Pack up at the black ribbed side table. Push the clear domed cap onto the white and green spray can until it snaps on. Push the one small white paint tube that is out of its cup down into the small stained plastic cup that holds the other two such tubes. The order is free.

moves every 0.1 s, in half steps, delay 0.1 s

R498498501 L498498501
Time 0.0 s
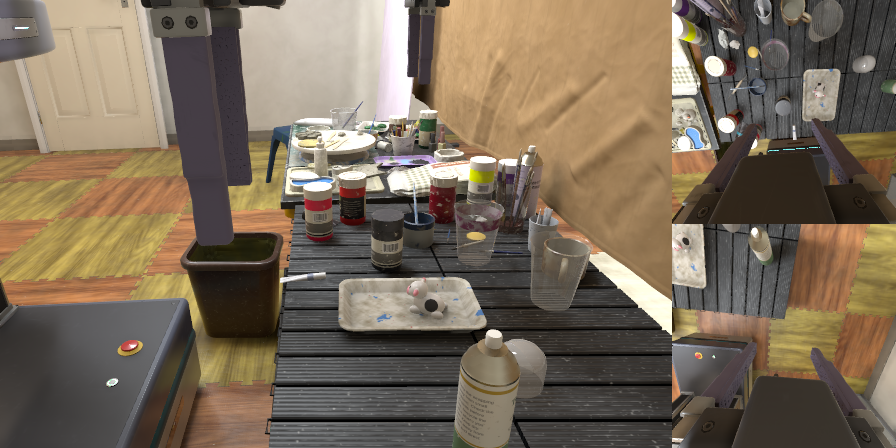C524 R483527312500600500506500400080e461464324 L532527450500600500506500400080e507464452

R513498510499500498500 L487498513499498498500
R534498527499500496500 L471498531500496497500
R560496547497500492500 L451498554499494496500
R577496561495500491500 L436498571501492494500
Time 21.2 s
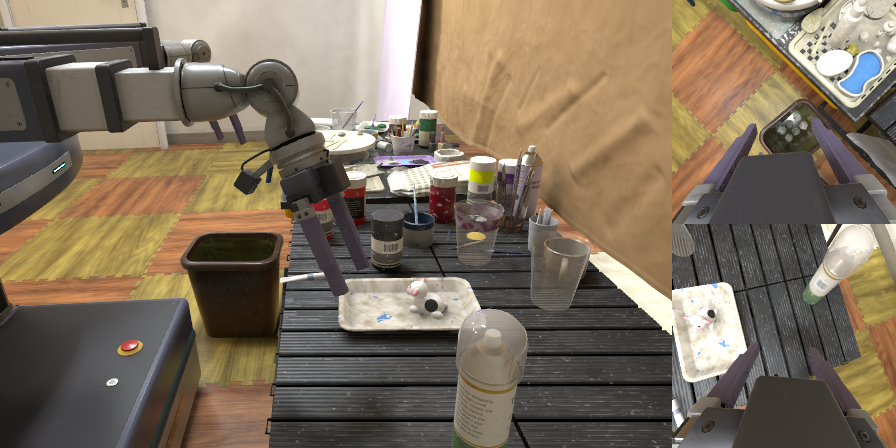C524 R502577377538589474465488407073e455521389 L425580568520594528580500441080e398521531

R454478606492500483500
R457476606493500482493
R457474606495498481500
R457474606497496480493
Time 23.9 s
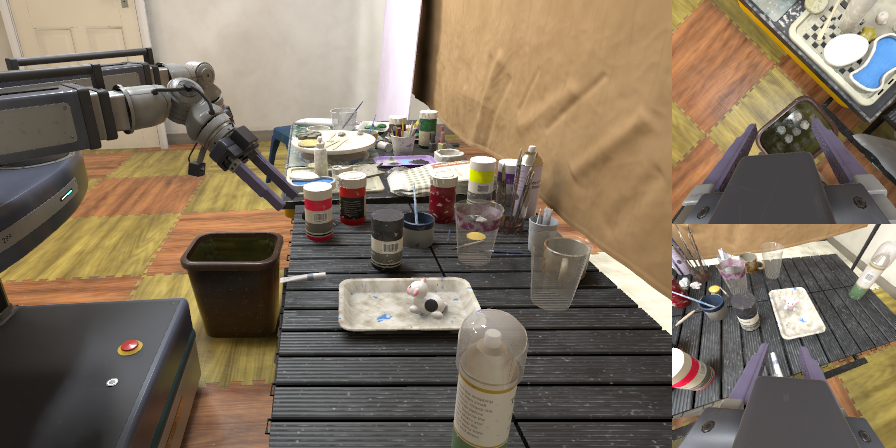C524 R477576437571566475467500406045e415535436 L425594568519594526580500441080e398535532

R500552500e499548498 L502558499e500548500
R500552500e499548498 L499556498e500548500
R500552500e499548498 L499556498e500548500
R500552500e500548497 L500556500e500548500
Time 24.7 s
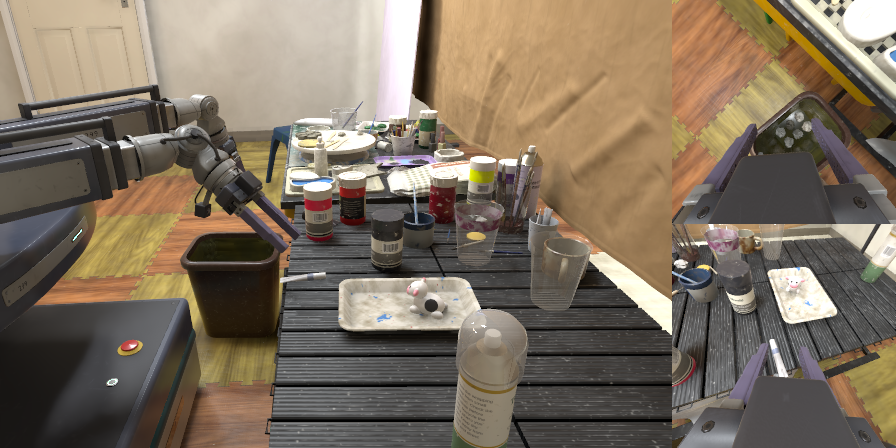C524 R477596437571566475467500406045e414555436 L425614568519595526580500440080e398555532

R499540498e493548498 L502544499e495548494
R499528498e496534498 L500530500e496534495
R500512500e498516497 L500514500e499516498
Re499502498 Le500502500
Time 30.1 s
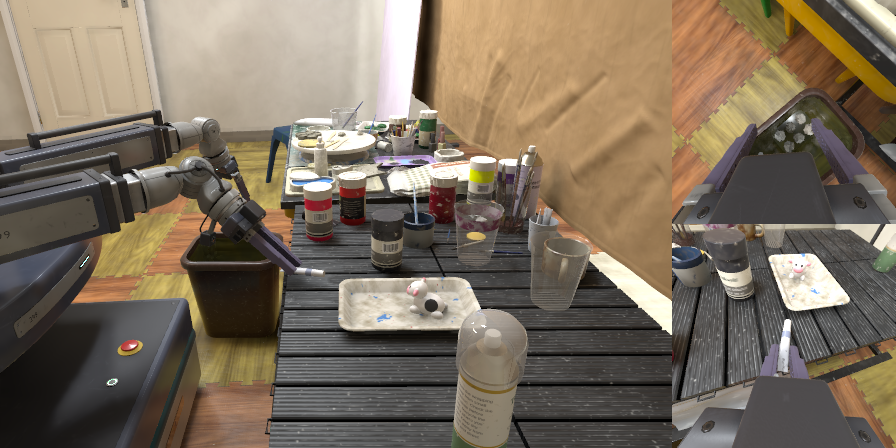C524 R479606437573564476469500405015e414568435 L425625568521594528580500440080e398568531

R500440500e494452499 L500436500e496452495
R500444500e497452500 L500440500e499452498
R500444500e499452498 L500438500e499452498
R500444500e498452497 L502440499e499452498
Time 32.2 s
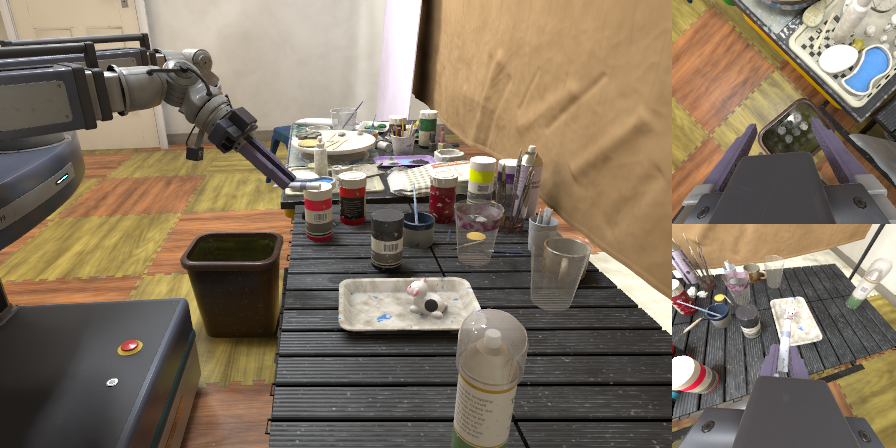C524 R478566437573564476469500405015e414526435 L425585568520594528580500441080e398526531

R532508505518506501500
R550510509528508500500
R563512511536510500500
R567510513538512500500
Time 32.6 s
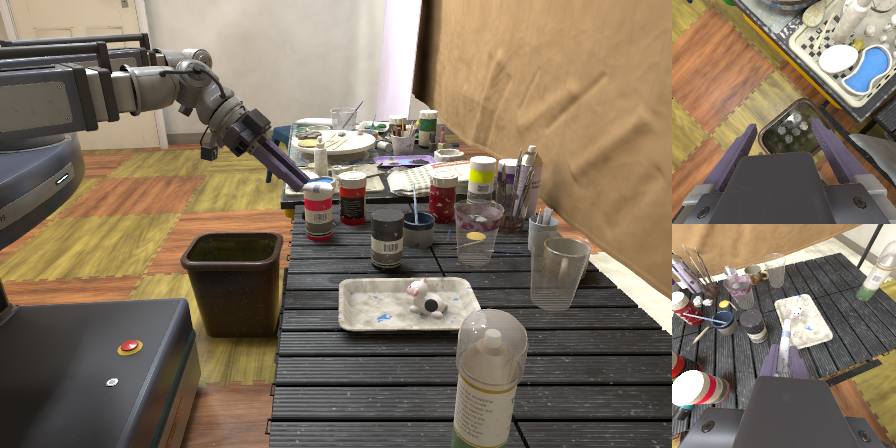C524 R486568438572567482465513407015e420526434 L425585568520594528580500440080e398526531

R567506513539514497500
R566502512539514497500
R567500510539514497500
R567498510539514497500
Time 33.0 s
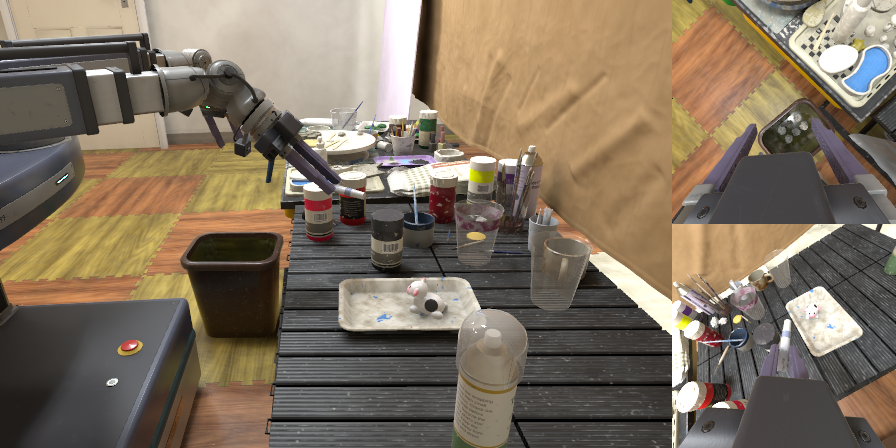C524 R499570441572569494457537418015e432526432 L425585568520594528580500440080e398526531

R568496512539514497500
R568494512537514499500
R568492512537514499500
R567492510537514499500
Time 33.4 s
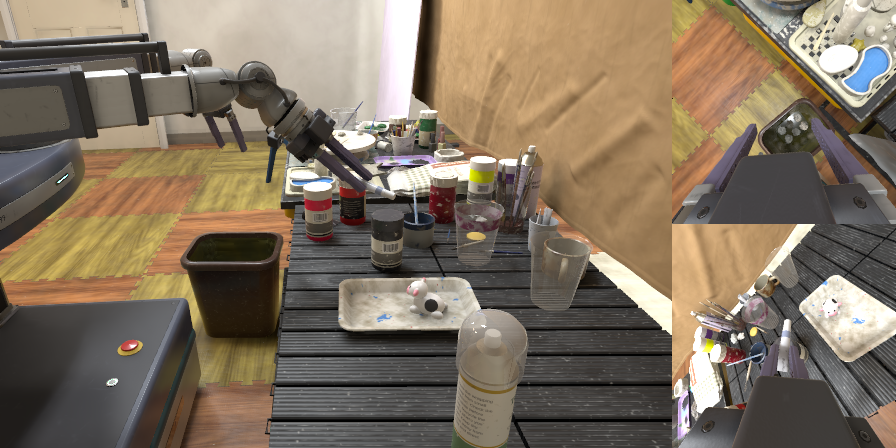C524 R513569443572569504450557435015e444526429 L425585568520594528580500440080e398526531

R567490510538516500500
R568490512538516500500
R568490512538516503500
R570490511537516504500
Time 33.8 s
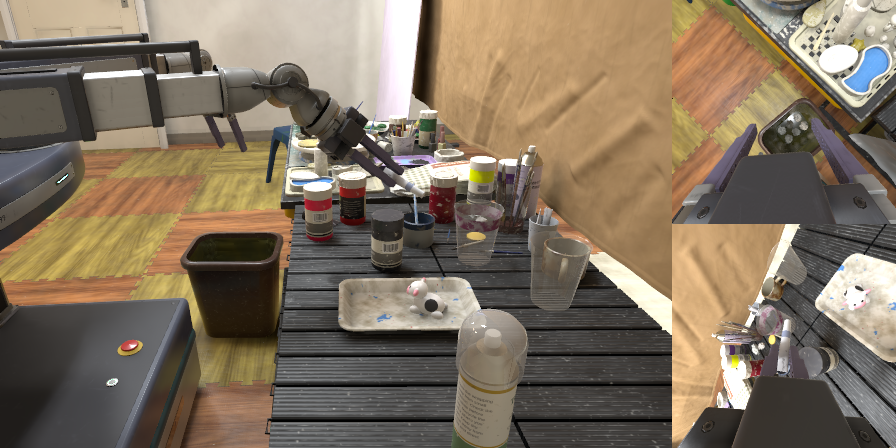C524 R526568446573567514444571458015e456526427 L425585568520594528580500440080e398526531

R571492512537516504500
R573492511536518507500
R570492511536518507500
R570494511536516510500
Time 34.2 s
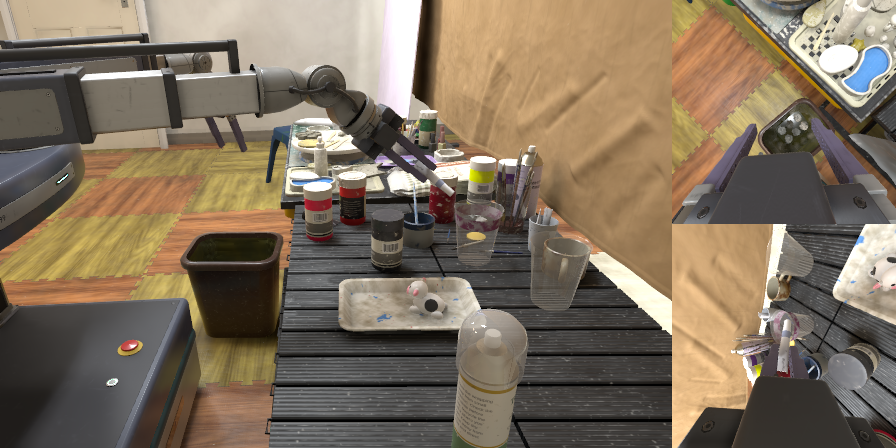C524 R541567448573565522437576484015e470526425 L425585568520594528580500440080e398526531

R572496510534516511500
R573496511536516513500
R572498510534516514500
R570498511532516515500
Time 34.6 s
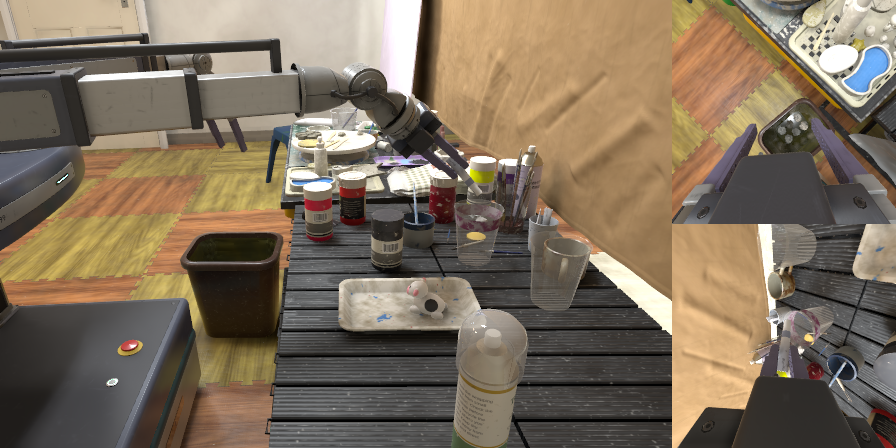C524 R555566450571564530431572510015e485526424 L425585568520594528580500440080e398526531

R570500511534514517500
R570500511533514519500
R570500511533514519500
R570500514532514521500
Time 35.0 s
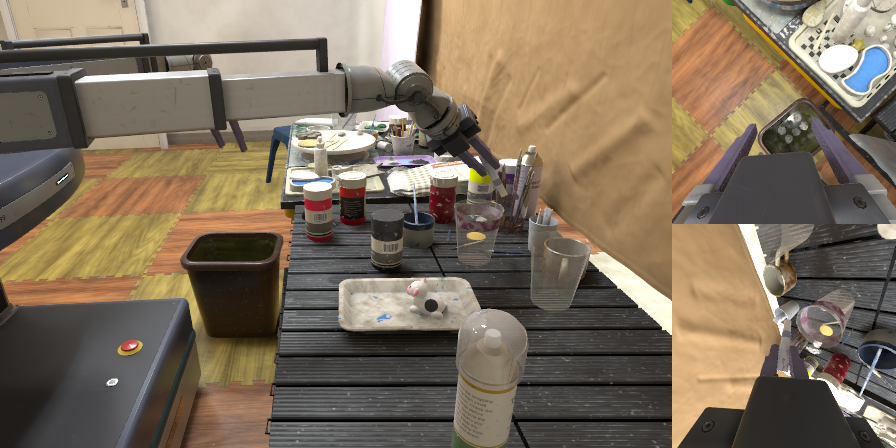C524 R569567453566565538425558532015e501526423 L425585568520594528580500440080e398526531

R570500511532512521500
R570498511531510523500
R568498512531510523500
R568496512531510523500
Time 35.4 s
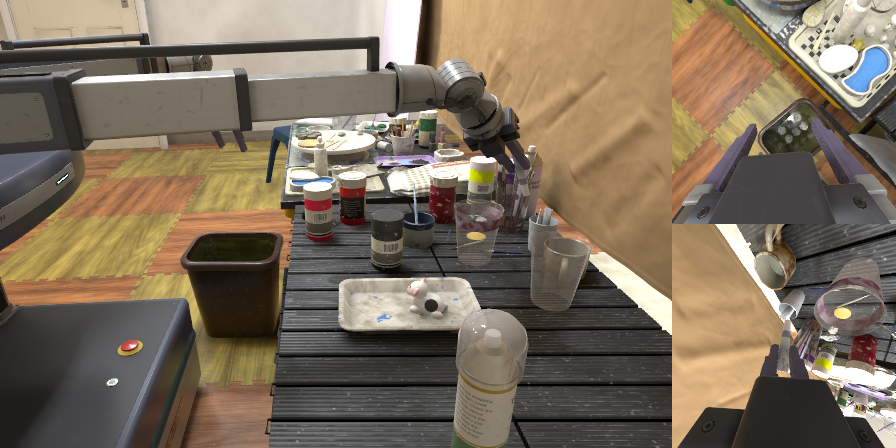C524 R583567455559565547421537549015e519526421 L425585568520594528580500440080e398526531

R568492512531508523500
R560492511526506520500
R547492508521504517500
R532492505516504513500
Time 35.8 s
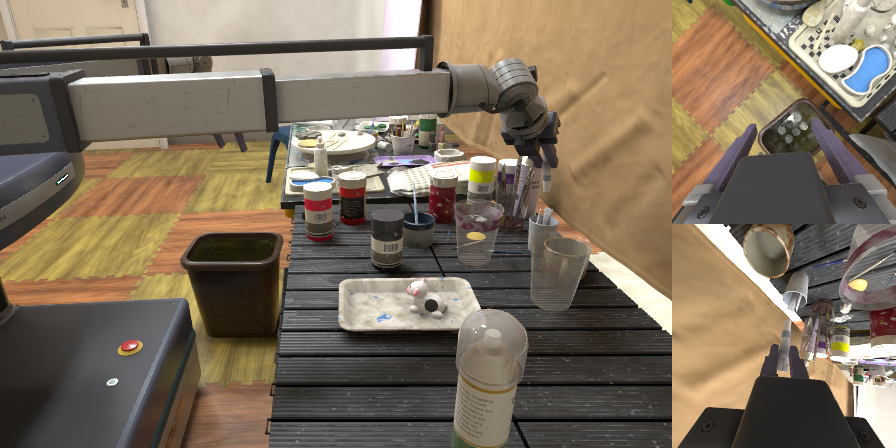C524 R596567458552564556420514558015e537526418 L425585568520594528580500440080e398526531

R521492504512502508500
R510494503505502503500
R503496500
hold
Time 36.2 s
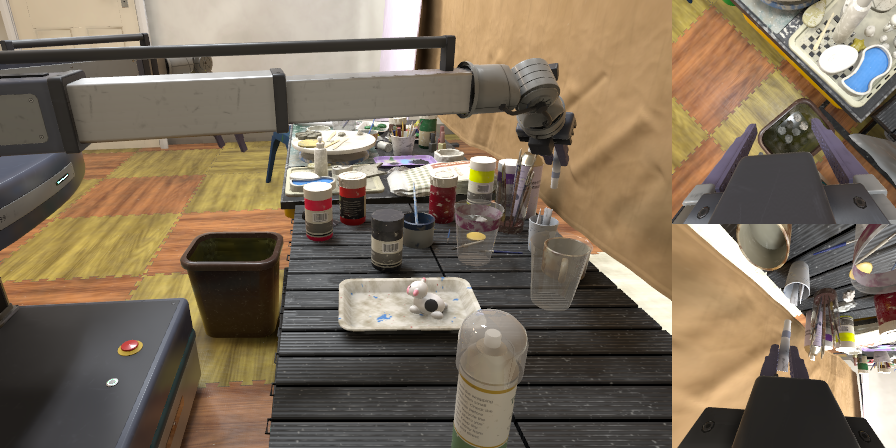C524 R600566459550563560421506560015e544526417 L425585568520594528580500441080e398526531

hold
R495500504500500503500
R493502508
R493502508500498503500
hold
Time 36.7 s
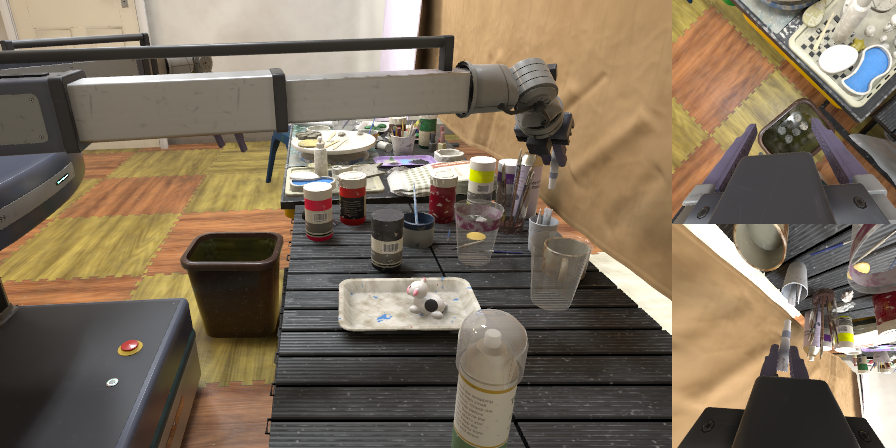C524 R599566460549564559420505560015e543526417 L425585568520594528580500441080e398526531

hold
hold
R499502498 L499500498
R499512498e500514500 L499510498e500514500
R500526500e500528500 L499526498e500528500
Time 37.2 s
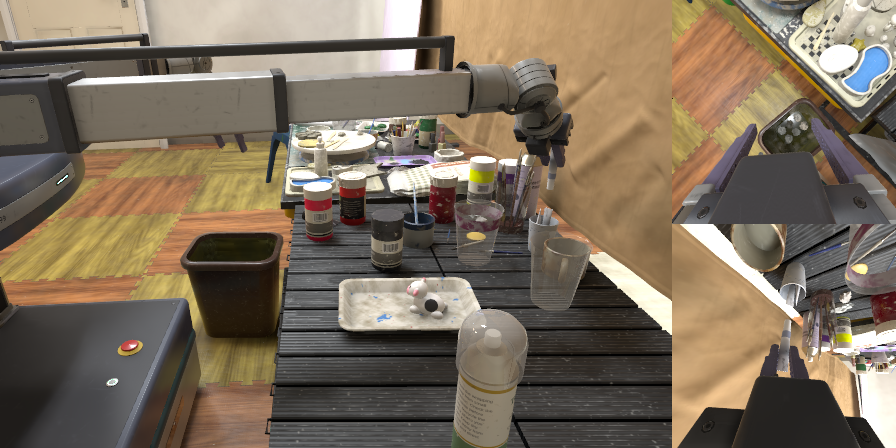C524 R599567460548564560420505560015e544526418 L425586568520594528580500440080e398526531

R500542500e501540502 L500542500e502540503
R500556500e504548505 L500556500e505548506
R500562500e505550506 L500562500e506550508
R500558500e504548505 L500560500e504548505
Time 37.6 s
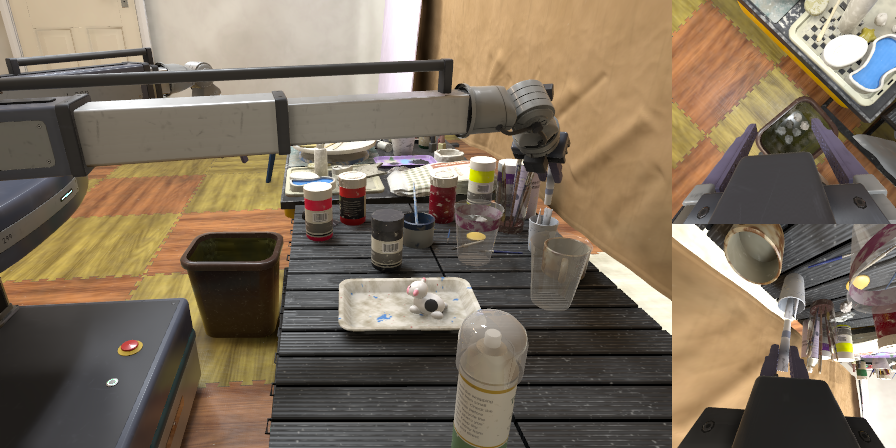C524 R599576460548565559420505560015e544534418 L425594568520594527580500441080e398534531

R499556498e501548502 L499558498e501548502
R499552498503500498500e500548500 L499556498e500548500
R499552498e500548500 L499556498e500548500
R499552498e500548500 L500556500e501548502
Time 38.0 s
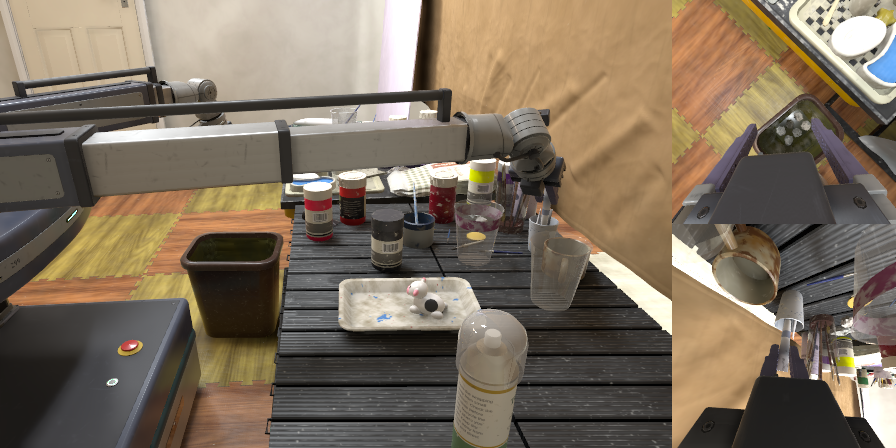C524 R599586460547566559420505560015e544544418 L425604568519595526580500440080e398544532

R499548498e499548498 L500554500e500548500
R500538500e496548495 L500544500e496548495
R500522500e498532497 L500526500e496532495
hold
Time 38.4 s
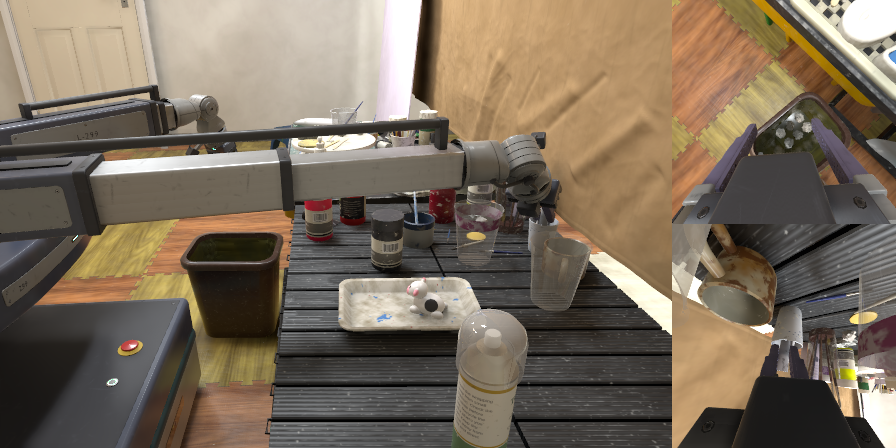C524 R599595460548564559420505560015e544554418 L425614568520594527580500440080e398554531

hold
hold
L499498498
hold
R500498500500500500521
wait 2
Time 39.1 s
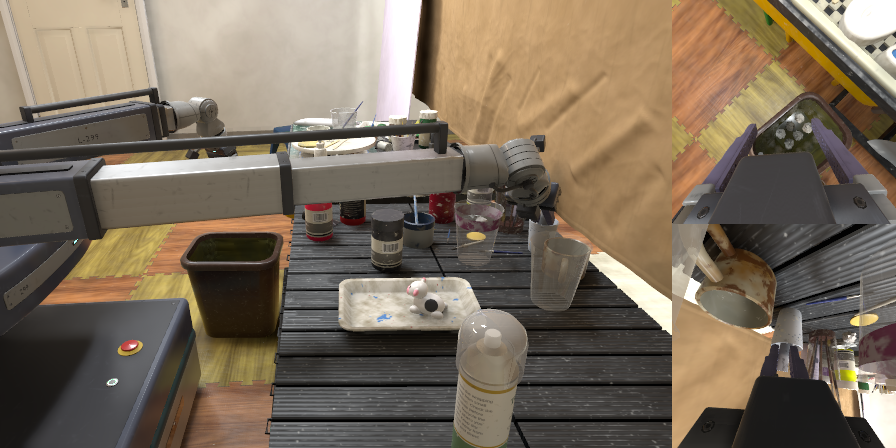C524 R599595460548564559420505560015e544555418 L425614568520594527580500441080e398555531

hold
hold
hold
hold
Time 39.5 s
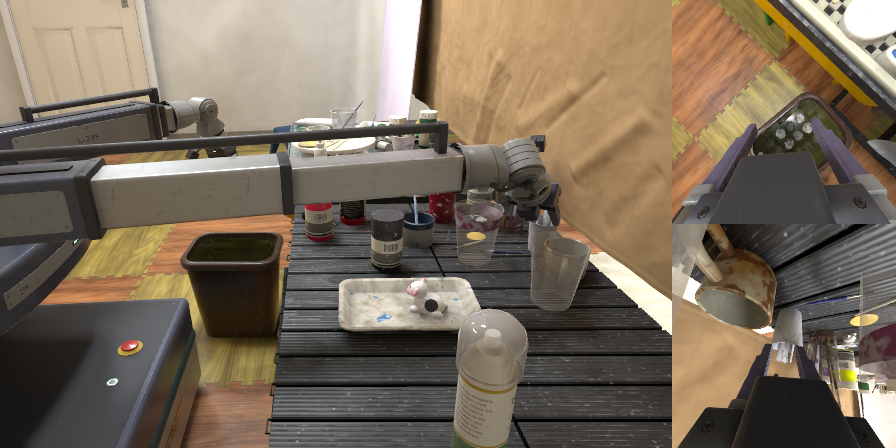C524 R599596460548564559420505560036e544555418 L425614568520594527580500440080e398555531

hold
hold
hold
hold
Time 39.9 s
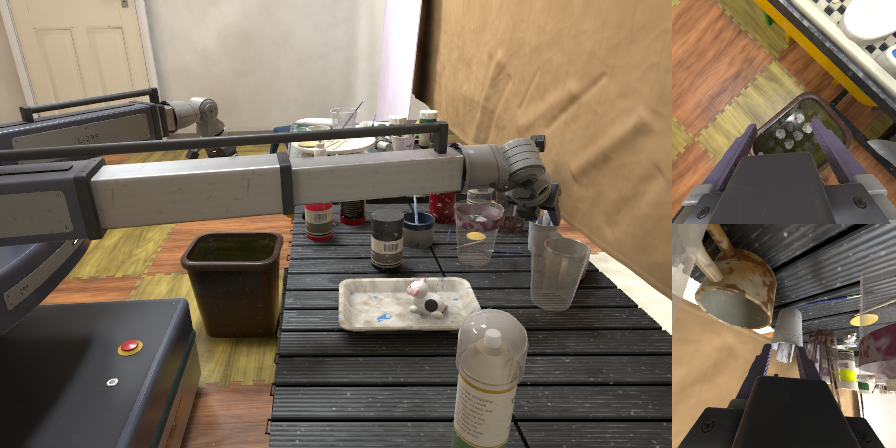C524 R599596460548564559420505560036e544555418 L425614568520594527580500440080e398555531

hold
hold
hold
hold
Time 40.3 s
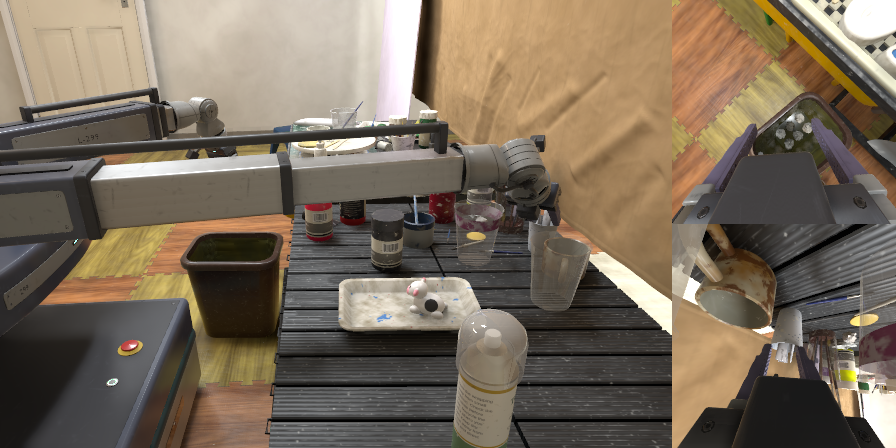C524 R599596460548564559420505560036e544555418 L425614568520594527580500440080e398555531

hold
hold
hold
R499488498e499492498 L500490500e500492500
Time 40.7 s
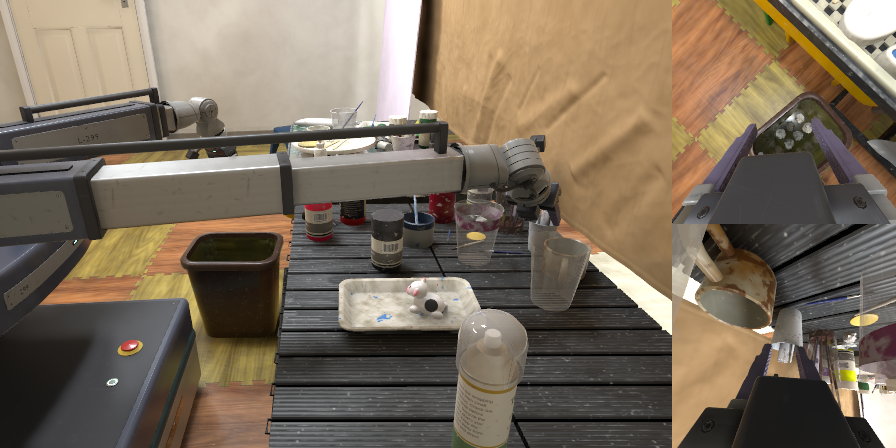C524 R599596460548564559420505560036e544555418 L425614568520594527580500440080e398555531

R499474498e499476498 L500474500e500476500
R500456497e499462498 L500456500e499462498
R500442500e498452497 L500442500e496452495
R500436500e496450495 L499436498e495450494
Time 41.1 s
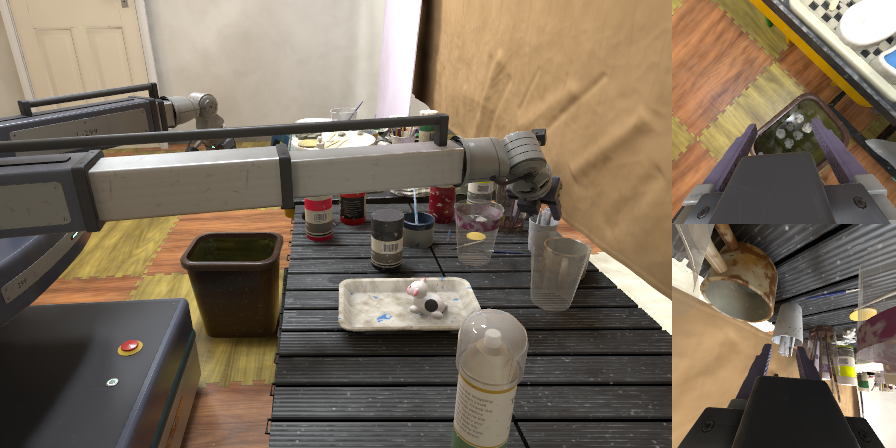C524 R599592460548564560420505560036e544551418 L425610568520594528580500441080e398551531

R500438500e496452498 L499436498e495452494
R499442498e498452497 L499438498e498452497
R499444498e499452498 L500440500e500452500
R499448498e500452500 L500444500e502452503
